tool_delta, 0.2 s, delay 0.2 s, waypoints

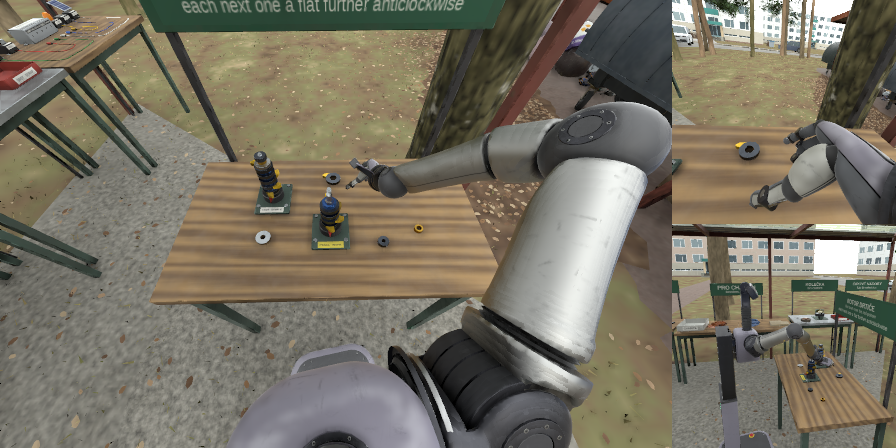R 55 483 488, -60 75 29, 43 0 90, 50, tips 12 -3 104, 12 82 106, 5 36 62, -8 34 55. Base. Head -11 57. Camera 627, 0 84 55, 100 0 0

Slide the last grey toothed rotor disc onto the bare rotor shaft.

R495576583499500502499t500500500i500500500m500500499r500500500 B499500499 E500500
